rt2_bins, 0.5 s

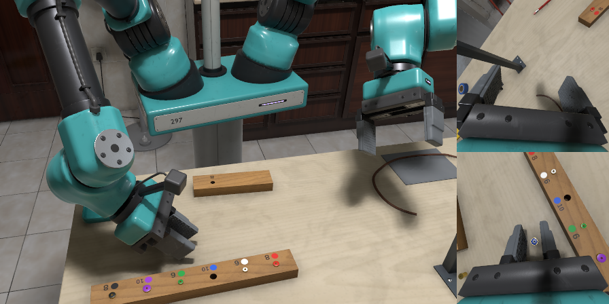R 650 -266 27, 29 65 -70, 91 -40 0, 25. L 688 75 159, 69 -34 -64, -71 -45 -54, 94. Camera 1087 -343 514, -77 27 -58, 34 94 -1

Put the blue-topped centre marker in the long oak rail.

0 128 129 128 100 140 126 188 128 128 128 128 128 128 0
